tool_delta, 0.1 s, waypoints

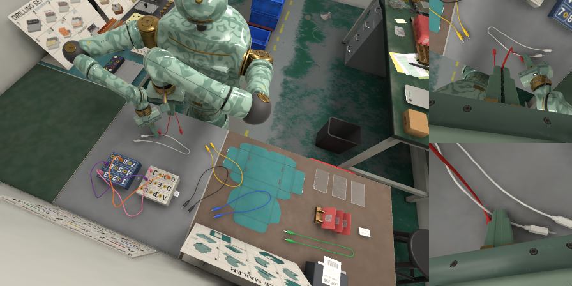R -234 858 475, 27 88 -38, -81 0 -59, 0. L -120 585 418, 0 100 0, -99 0 11, 2. Base. Camera 875, 5 89 45, 100 -6 0

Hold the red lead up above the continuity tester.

R499499501500499501500 L502507459500500518499 B500500500
